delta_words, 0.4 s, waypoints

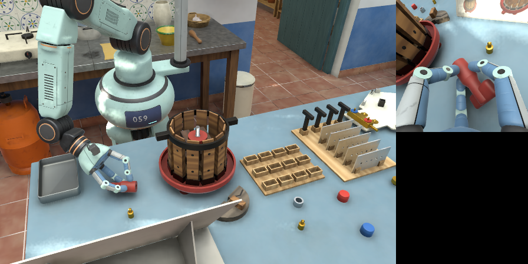R -197 644 635, 79 52 -33, -62 68 -40, 22, tips 0 -13 142, 20 10 145, -20 9 146. Base. Camera 687, 0 59 81, 100 -1 0

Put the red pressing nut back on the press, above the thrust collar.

R right 5 up 2 near 2 tipnear 28 ccw 23 tipleft 21 close 15t500503499i476492486m527494485 B500500500
